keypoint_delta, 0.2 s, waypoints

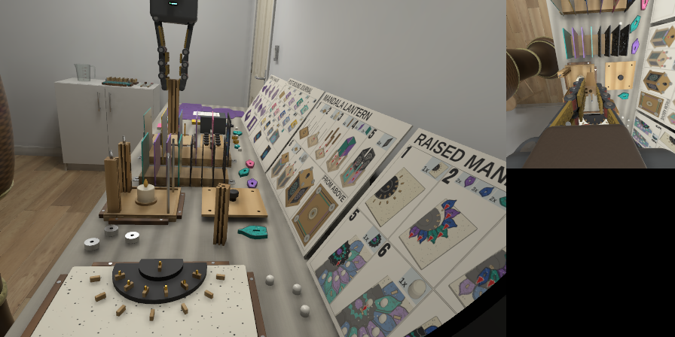R -168 79 739, 0 100 0, 99 0 13, 21. Base. Camera 359, 3 34 94, 100 -9 0

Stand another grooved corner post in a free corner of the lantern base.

R500508500511501501490501499 B500500500
